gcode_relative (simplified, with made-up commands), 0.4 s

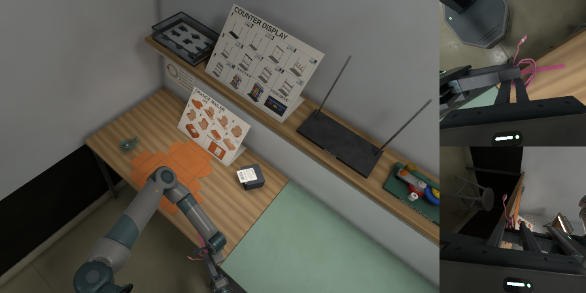R 456 83 841, 40 91 -14, 6 12 99, 40. L 479 67 833, 1 0 -100, 42 91 0, 13. Base. Camera 125 -74 2308, 49 30 -82, 64 -76 11

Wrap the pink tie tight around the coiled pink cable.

T1 G91 G1 X-0.5 Y-1.3 Z-8.7 A-0.1 B0.2 C0.1 S23.0
T2 G91 G1 X0.0 Y-0.4 Z0.0 A-0.3 B0.3 C0.0 S9.6
